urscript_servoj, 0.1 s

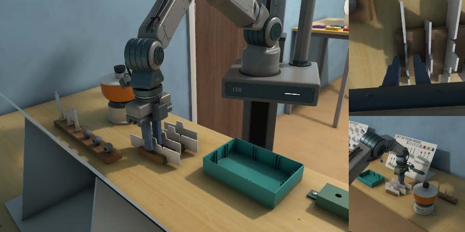R joints 30 54 23 71 -22 59 -76, 670 -185 43, 0 0 -100, -95 31 0, 21. Torso joints 473. Camera 1222 117 410, -83 -36 -43, -37 93 -5
servoj([0.5173, 0.9468, 0.4047, 1.2379, -0.3766, 1.0306, -1.3283])
rq_move(207)
set_torso([0.473])

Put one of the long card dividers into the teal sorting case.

servoj([0.5162, 0.9459, 0.4030, 1.2364, -0.3742, 1.0323, -1.3212])
rq_move(218)
